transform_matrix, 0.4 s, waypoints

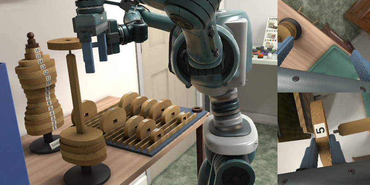R 434 80 482, 80 60 -1, -1 0 -100, 21. L 316 327 468, 0 0 -100, 0 100 0, 110. Base. Camera 64 1143 654, 18 -94 -31, -98 -16 -8
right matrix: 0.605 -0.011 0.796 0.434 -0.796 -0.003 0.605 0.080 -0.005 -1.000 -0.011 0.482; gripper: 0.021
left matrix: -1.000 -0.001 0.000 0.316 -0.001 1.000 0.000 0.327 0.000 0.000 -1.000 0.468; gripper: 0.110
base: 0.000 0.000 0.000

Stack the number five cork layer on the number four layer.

right matrix: 0.599 -0.010 0.800 0.432 -0.800 -0.003 0.599 0.080 -0.003 -1.000 -0.010 0.476; gripper: 0.000
left matrix: -1.000 -0.001 0.000 0.316 -0.001 1.000 0.000 0.327 0.000 0.000 -1.000 0.469
